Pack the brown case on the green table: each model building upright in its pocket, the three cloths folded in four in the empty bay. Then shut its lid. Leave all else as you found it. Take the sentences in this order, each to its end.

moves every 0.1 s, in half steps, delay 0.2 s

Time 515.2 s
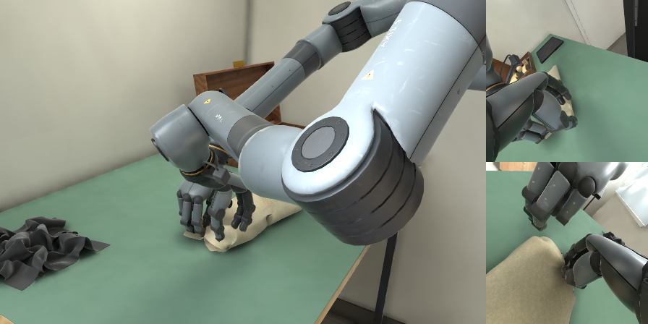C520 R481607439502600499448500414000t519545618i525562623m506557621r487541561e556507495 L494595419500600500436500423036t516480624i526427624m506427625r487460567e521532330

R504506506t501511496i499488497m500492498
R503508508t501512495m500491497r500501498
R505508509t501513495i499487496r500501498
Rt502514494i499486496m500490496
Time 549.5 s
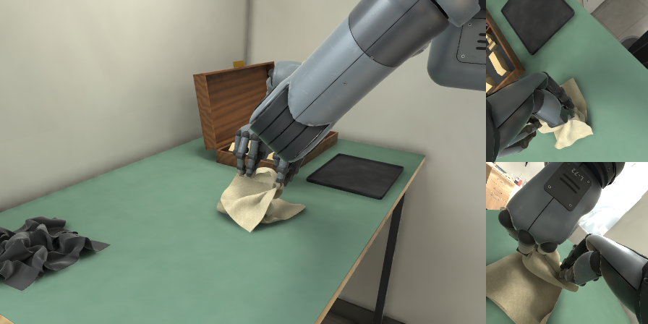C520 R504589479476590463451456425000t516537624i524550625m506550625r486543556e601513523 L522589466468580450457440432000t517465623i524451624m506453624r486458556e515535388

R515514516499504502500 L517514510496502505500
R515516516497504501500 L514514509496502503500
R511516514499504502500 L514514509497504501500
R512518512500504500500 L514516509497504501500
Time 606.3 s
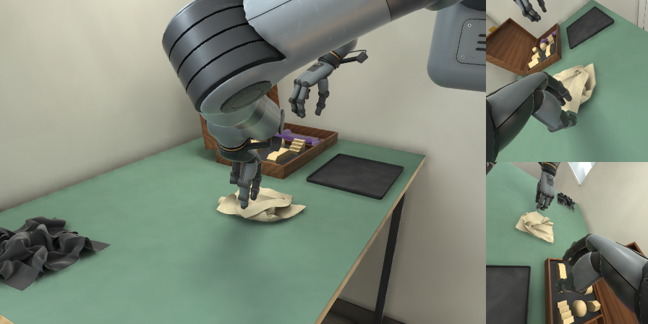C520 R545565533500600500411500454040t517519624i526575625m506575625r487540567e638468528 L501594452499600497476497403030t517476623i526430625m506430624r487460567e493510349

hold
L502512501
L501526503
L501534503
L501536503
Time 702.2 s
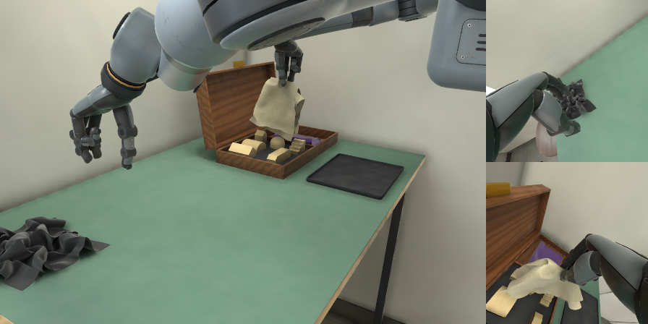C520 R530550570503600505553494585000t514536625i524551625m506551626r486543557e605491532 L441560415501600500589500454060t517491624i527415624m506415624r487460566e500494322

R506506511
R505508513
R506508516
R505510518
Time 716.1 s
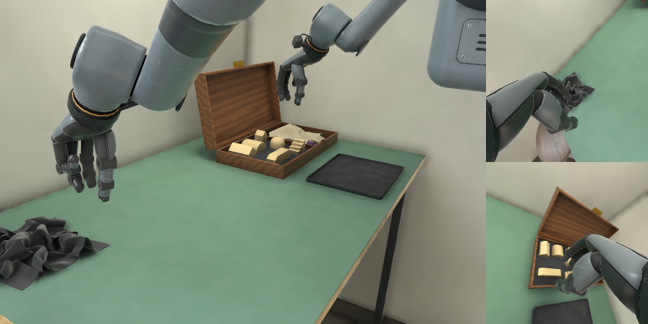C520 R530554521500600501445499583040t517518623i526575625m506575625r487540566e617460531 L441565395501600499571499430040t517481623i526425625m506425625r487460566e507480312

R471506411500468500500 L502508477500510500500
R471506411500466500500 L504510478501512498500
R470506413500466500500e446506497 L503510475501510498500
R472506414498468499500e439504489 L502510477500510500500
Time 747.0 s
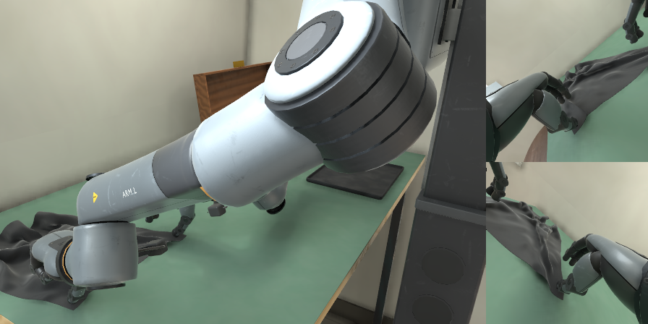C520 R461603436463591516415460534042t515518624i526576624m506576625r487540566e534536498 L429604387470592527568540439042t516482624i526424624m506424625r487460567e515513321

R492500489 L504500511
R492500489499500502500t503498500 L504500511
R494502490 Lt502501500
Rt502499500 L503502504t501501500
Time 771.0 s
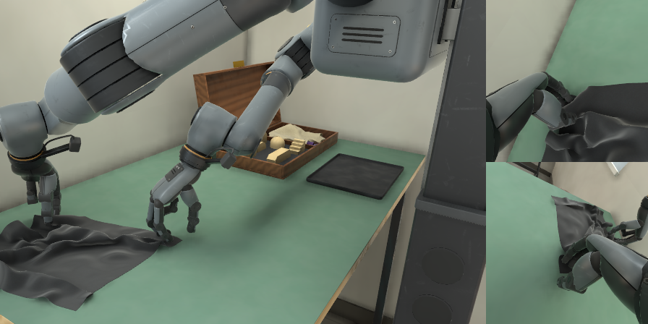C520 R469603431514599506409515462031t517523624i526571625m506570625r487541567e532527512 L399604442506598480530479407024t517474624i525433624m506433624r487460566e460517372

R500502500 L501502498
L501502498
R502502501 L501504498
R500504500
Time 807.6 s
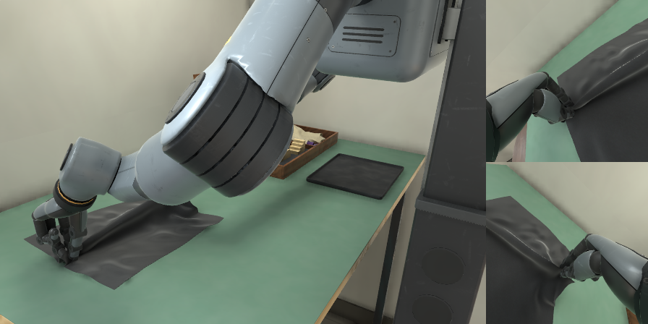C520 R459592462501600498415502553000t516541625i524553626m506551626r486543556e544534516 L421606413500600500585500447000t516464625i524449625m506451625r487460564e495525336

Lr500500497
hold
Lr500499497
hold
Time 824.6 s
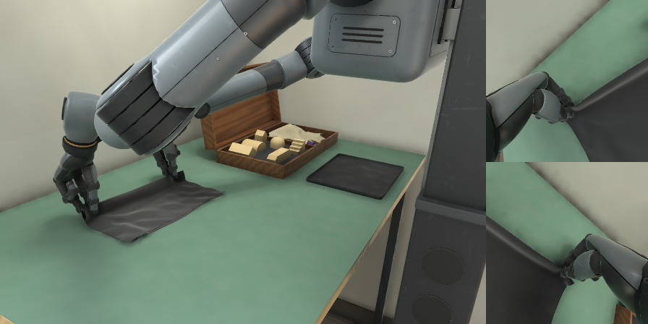C520 R453602503529594482420534550000t516541625i524553626m506551626r486543556e545527526 L417603451529594482580466450000t516463624i524448625m506451624r486457556e469529372

hold
hold
Rt505533485m500484491 Lt505468486m500513492
Rt503523490i499488495m500491494r500499503 Lt503477490i499511495m500506495r500501502
Rt501503497i500502499m500504498r500497506 Lt502495497i500497499m500494499r500501505
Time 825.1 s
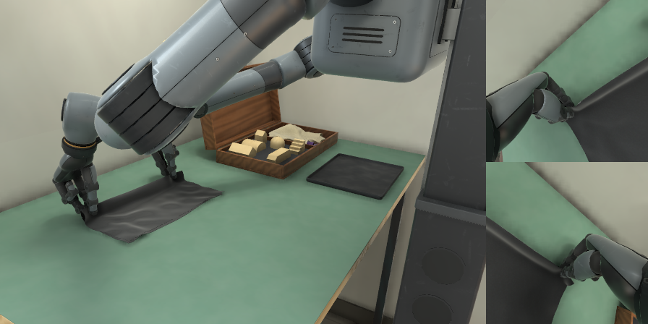C520 R453603503529594481421535550000t516541625i524553626m506551626r486543556e544527526 L417603451528594482580466450000t516463624i524448625m506451624r486457556e469529372

Rt501489499i501509500m500513499r500499507 Lt501507499i501488499m500486500r500502509
Rt501486499i501509499m500514499r500500507 Lt501510500i501490499m500486501r500501508
Rt500486500i501512499m500512500r500500505 Lt500512501i501488500m500489501
R500500500t500494500i501506499m500504500 Lt500506500i500495500m500496500r500500502
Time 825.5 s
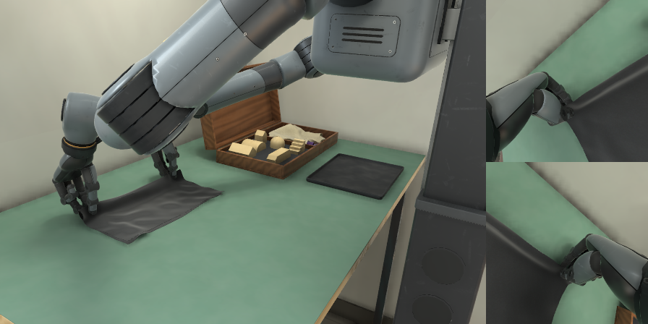C520 R453603503529594481421535550005t517537623i524558625m506559624r487541562e544527526 L417603451528594482580466450006t517464623i525442624m506441624r487459563e469529372

Lt500501500
hold
Ri500499500m500499500
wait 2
R500500500 L499500502
R497502501 L496502503
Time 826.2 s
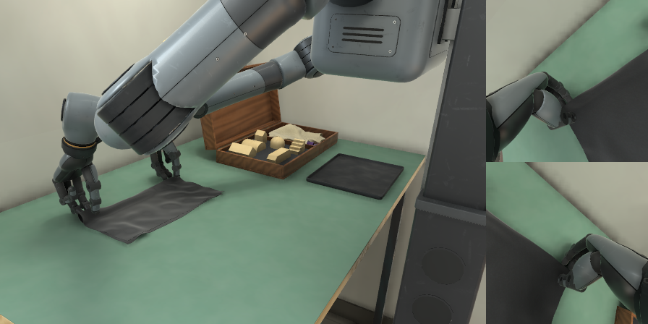C520 R453603503529594481421535550021t517528623i525565624m506565624r487540566e544527526 L417603451528594482580466450021t517471624i525434624m506434624r487459566e469529372

R494502504 L494502504
R489502508 L489502508
R484500510 L484500510
R481498511 L483498512
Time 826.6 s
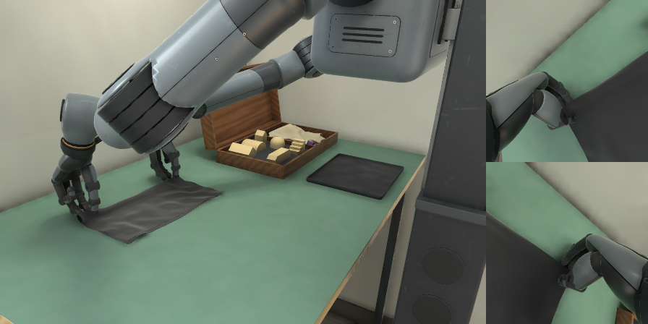C520 R452603504529594481421535550021t517528623i525565624m506565624r487540566e543527525 L416604452528594482580466450020t517471624i525434624m506434624r487459566e469529373

R483494512 L484496510499500497500
R488488507 L488488507
R491484505 L491482505
R494480504 L494480504
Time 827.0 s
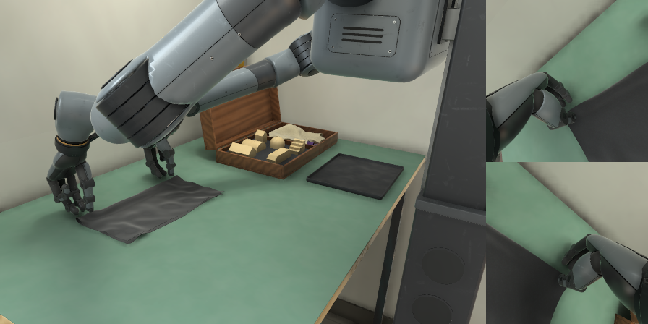C520 R448603506529594481421535550021t517528623i525565624m506565624r487540566e541526524 L412603454530594482579465450020t517471624i525434624m506434624r487459566e468528377

R496478505 L494480504
R495478502e496488509 L494480504
R495480502e496488509 L494480504
R496486505 L496484503
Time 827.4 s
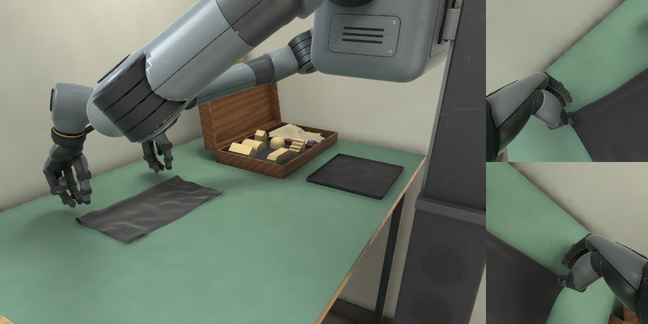C520 R447598507529594481421535550021t517528623i525565624m506565624r487540566e540525525 L411599455529594482579465450020t517471624i525434624m506434624r487459566e466527378

R498490504 L497488501
hold
hold
hold
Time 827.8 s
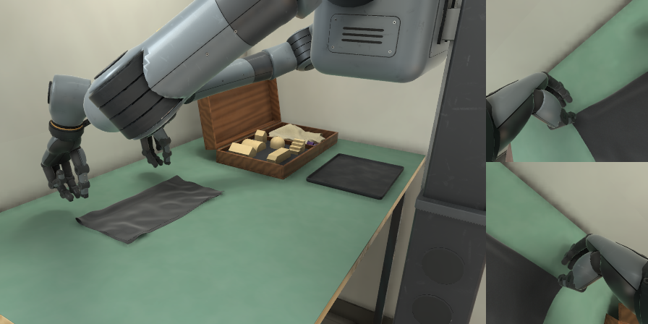C520 R446595507529594482421535550021t517528623i525565624m506565624r487540566e539523526 L410596455529594482579465450020t517471624i525434624m506434624r487459566e465526378

R503496499501496503500t500494500i501507500m500507500 L504498502501506503500t500506500i501495500m500494500
R507494499501492503500t500488500i501512500m500512500 L505496503503510504500t500512500i501489500m500489500
R512490497501488503500t500484500i502516500m500516500 L509492504504514502500t500516500i501484500m500484500
R517488497500482504500t500486500i501514500m500514500 L510490507504518502500t500515500i501485500m500486500
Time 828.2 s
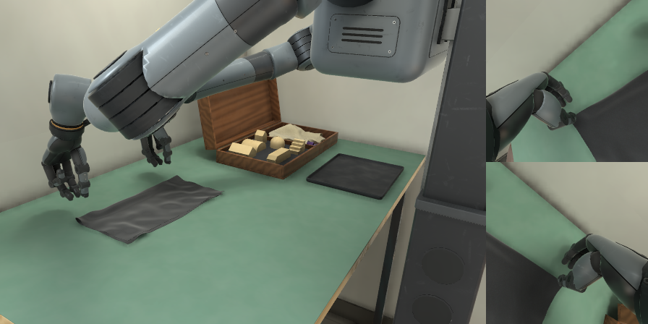C520 R446595507529594482419534548027t517525624i525568624m506568624r487540566e540523527 L410596456528594481578466448026t517474624i525432624m506432624r487459566e465526378

R521486499502478505500t500491500 L514488509505526504500i501491500
R522482499501474507500 L516486508506530505500m500496500e495488482
R526478497501470507500 L517484510507532503500
R529478496501470507500t500499500 L517482510507534503500
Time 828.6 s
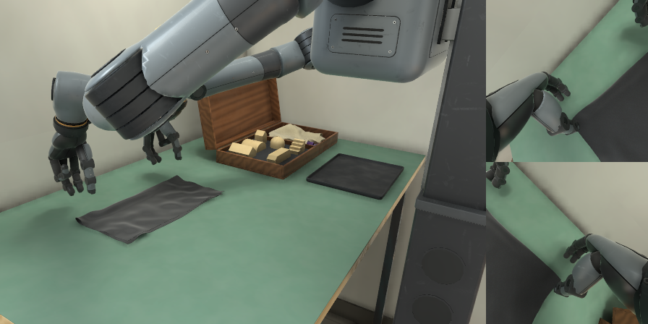C520 R450592507527595488412530537058t517510624i527584624m506584624r487540566e544523530 L413594457522595480570470435058t517490624i527416625m506416624r487459566e465525375

R529480496503470508500 L519484511508536506500
R526478497502468510500 L517484510508536506500
R529478496501468507500 L517484510506536505500
R529480496501468507500 L519484511507534503500
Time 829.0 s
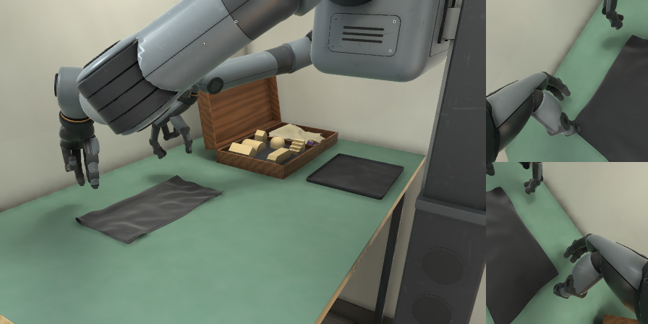C520 R456587507522597496404523516060t517508624i527585624m506585624r487540566e552520537 L416590460513597481551477417059t517491624i527415625m506415625r487459566e465523372

R526484492499468506500 L519488511508534502500
R527488486497470505500 L520494514508536502500
R526492481497470507500e524480520 L520498518508536502500
R527496480497468507500e523480517 L520502518507536499500
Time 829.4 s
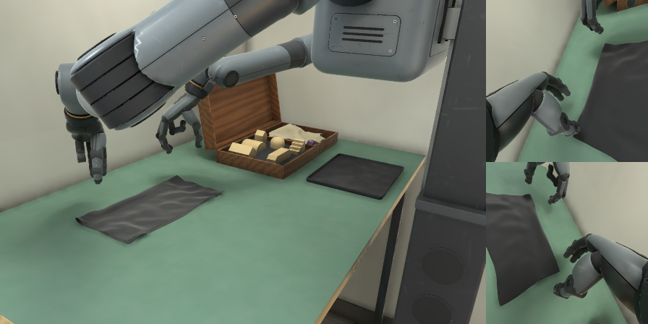C520 R461583505517599501402517492060t517508624i527585624m506585624r487540566e559517542 L420587462505598484528483405059t517491624i527415625m506415625r487459566e464521369

R528496478496468505500 L520504518505536498500
R528496478496468505500 L521504521507536499500
R526496477497468507500 L522504519508536497500
R525498479497468507500 L522504519508536497500
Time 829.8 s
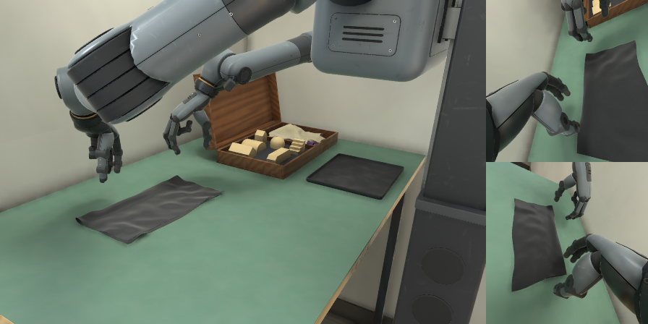C520 R467582501511599502406511468060t517508624i527585624m506585624r487540566e564513545 L424588467501599488500488401059t517491624i527415625m506415625r487459566e462520371

R528498478496468505500 L520504518507536499500
R526496477496470505500 L522504519507534499500
R525496481496472505500 L518504517505532498500
R522496482496472505500 L517504515504532500500
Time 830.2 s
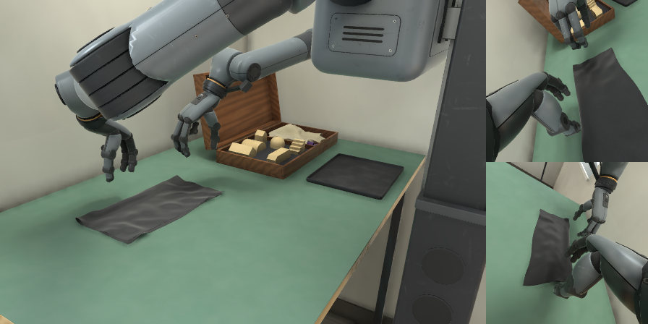C520 R473581496506600502416506446060t517508624i527585624m506585624r487540566e568510548 L429589471500600493473493404059t517491624i527415625m506415625r487459566e461520376

R518496484497476505500 L516504514504528500500
R516498485498480504500 L512502512505522498500
R513498491499486502500 L509500509503516499500
R510498494499490502500 L506500505502510501500
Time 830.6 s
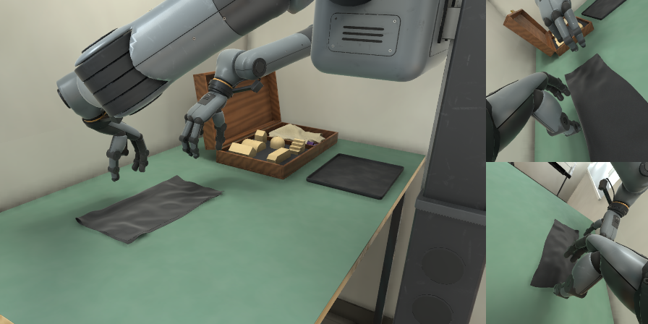C520 R477581492501600501428501430060t517508624i527585624m506585624r487540566e569507549 L432590475499600497453497412059t517491624i527415625m506415625r487459566e461520381

L505500503500506500500
hold
hold
hold
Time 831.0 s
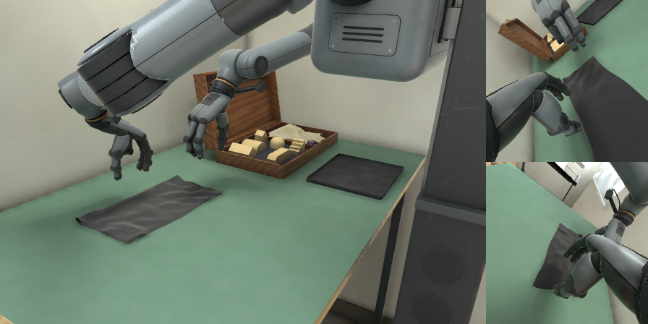C520 R479580491500600500433500426060t517508624i527585624m506585624r487540566e570505550 L434590476499600498446498416059t517491624i527415625m506415625r487459566e461520383

L502508501503500499500
L505516503
L509524504
L510528507501500498500
L510532507
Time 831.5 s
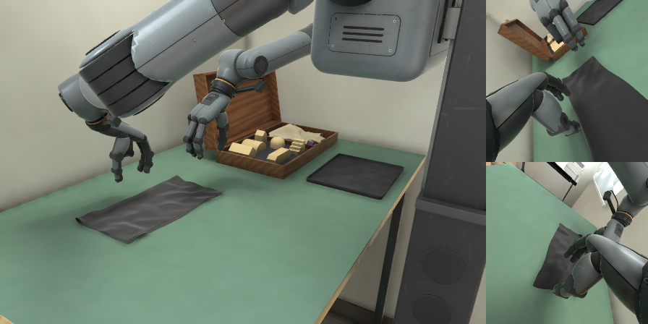C520 R479580491500600500433500426060t517508624i527585624m506585624r487540566e570505550 L434592476499600499446499416059t517491624i527415625m506415625r487459566e461521384

L509532504503500499500
L505532503
R501500498 L502530501
L500526500
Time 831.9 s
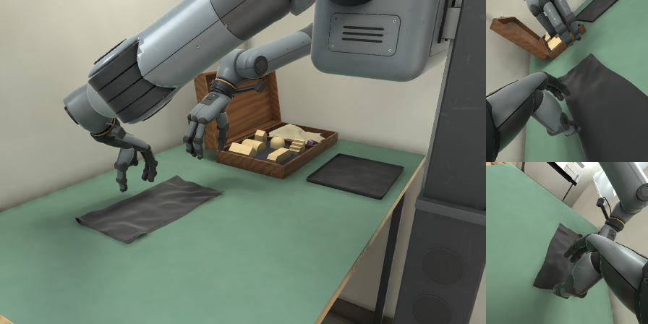C520 R479580491500600500433500426060t517508624i527585624m506585624r487540566e570505550 L436598477501600500446500416059t517491624i527415625m506415625r487459566e463524386

L502522501
hold
hold
hold
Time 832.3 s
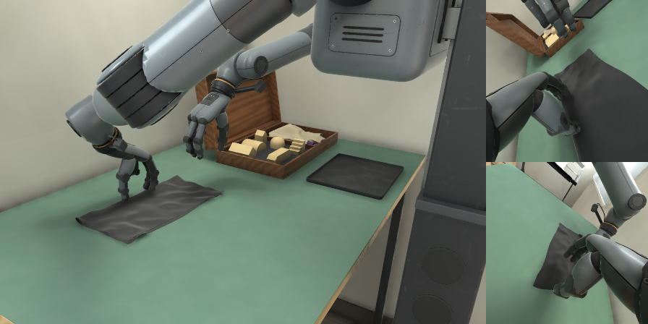C520 R479581491500600500433500426060t517508624i527585624m506585624r487540566e570505550 L436604478501600500446501416059t517491624i527415625m506415625r487459566e464526389

hold
L500502500
L500504500
L500504500
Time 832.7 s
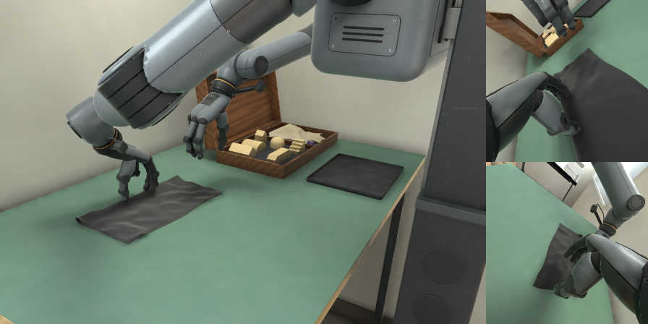C520 R479581491500600500433500426060t517508624i527585624m506585624r487540566e570505550 L437605477500600500446501416059t517491624i527415625m506415625r487459566e465526389

L500506500
L500506500
L500506500
L500506500
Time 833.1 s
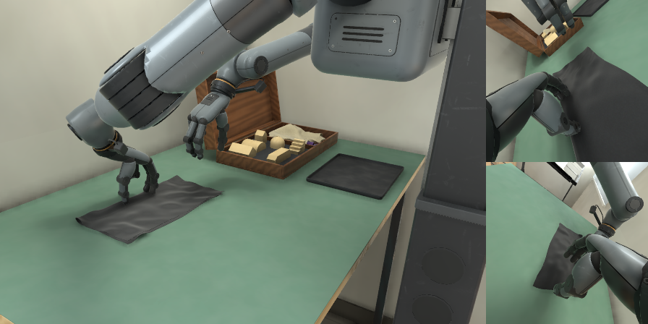C520 R479581491500600500433500426060t517508624i527585624m506585624r487540566e570505550 L437606478500600500446501416059t517491624i527415625m506415625r487459566e465526389

L500508500
L500508500
L501508498
hold
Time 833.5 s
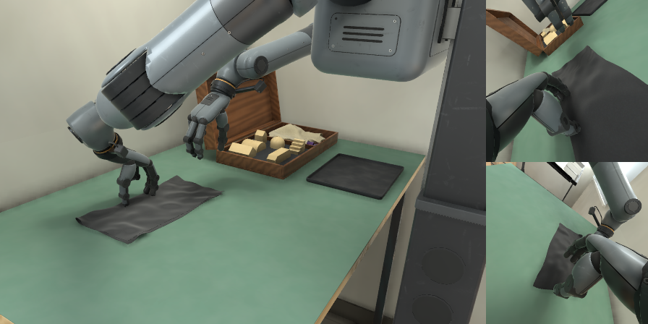C520 R479580491500600500433500426060t517508624i527585624m506585624r487540566e570505550 L436607478500600500446501416060t517491624i527415625m506415624r487459566e465527390

hold
Lt499500500m500499500
L499506497
hold
Lm500499501
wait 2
Lm500498501
Lt500495500i499505500m500505500
hold
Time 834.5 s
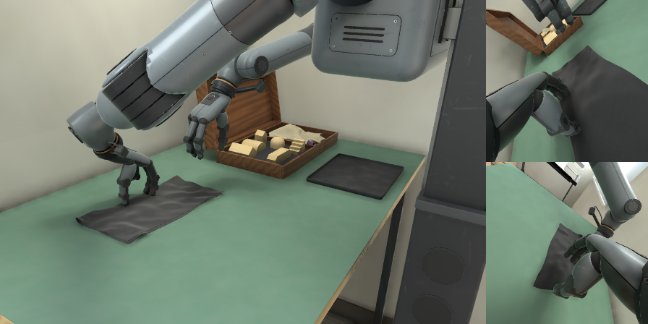C520 R479580491500600500433500426060t517508624i527585624m506585624r487540566e570505550 L437607478500600501446501416060t517492624i527415625m506415625r487459566e465527390

L499506497i499505500
L498506495t500495500i500505500m500505500
Lt500495500i500505500m500505500
Lt500495500i500505500m500505500
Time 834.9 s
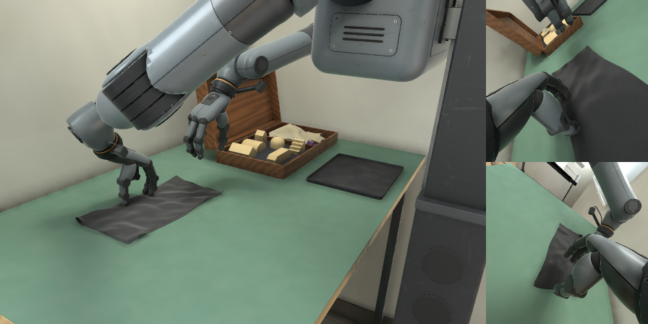C520 R479580491500600500433500426060t517508624i527585624m506585624r487540566e570505550 L436607478500600501446501416054t517490624i527420625m506419625r487459566e465527390

L497506496t500495500i500505500m500505500
L498506495t500495500i500505500m500505500
Lt500495500i500505500m500505500
L497506496t500495500i500505500m500505500
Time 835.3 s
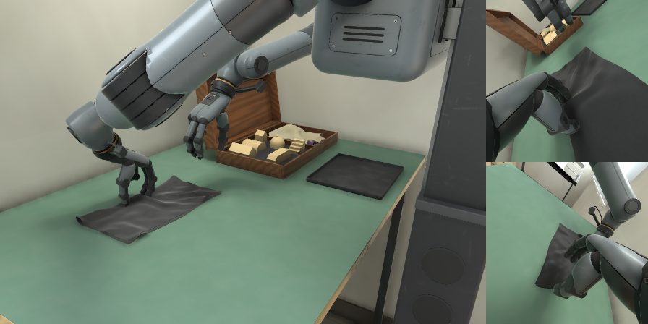C520 R479580491500600500433500426060t517508624i527585624m506585624r487540566e570505550 L436607477500600500446501416046t517488624i526426625m506423625r487459566e465527390

Lt500495500i500505500m500505500
L498506495t500494500i500505500m500505500
Lt500494500i499506500m500505500
Lt500494500i499506500m500505500
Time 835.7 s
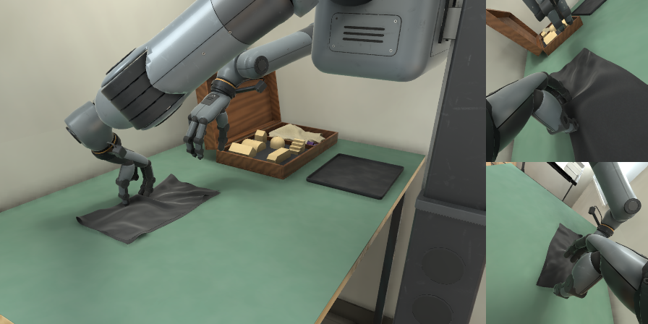C520 R479580491500600500433500426060t517508624i527585624m506585624r487540566e570505550 L436607477500600500446501416039t517485624i526431625m506429625r487459566e465526390

L498506495t500494500i499506500m500505500
Lt500494500i499507500m500505500
L496508494t500493500i499508500m500506500
Lt500493500i499508499m500506500
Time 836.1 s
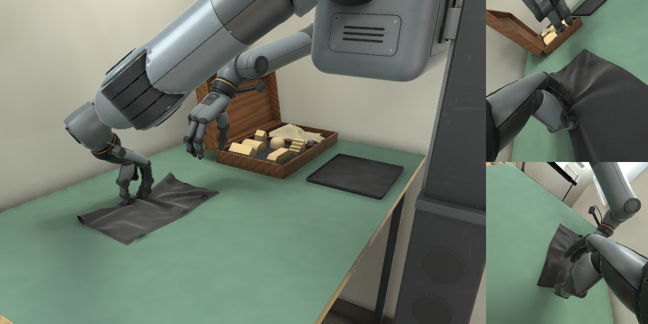C520 R479580491500600500433500426060t517508624i527585624m506585624r487540566e570505550 L436607476500600501446501416029t517480624i525435625m506434625r487459566e465526390

L497508492t500493500i500503499m500506500
L495508491t500494500m500506500
L496506494t500493499m500506499
Lt500493499m500502499
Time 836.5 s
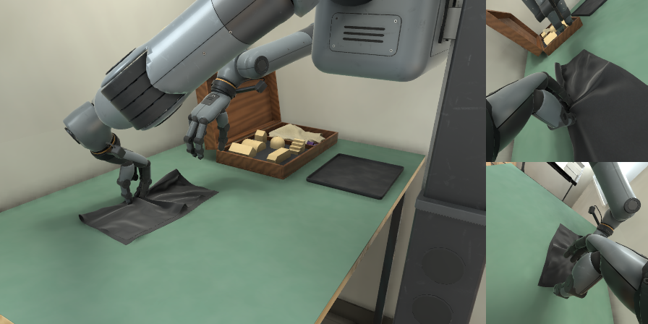C520 R479580491500600500433500426060t517508624i527585624m506585624r487540566e570505550 L436607476501600501446501416016t517473624i525441625m506440625r487459566e465526389

Lt500493499
Lt500495500
L499506497t500495500
L499508497t500495500
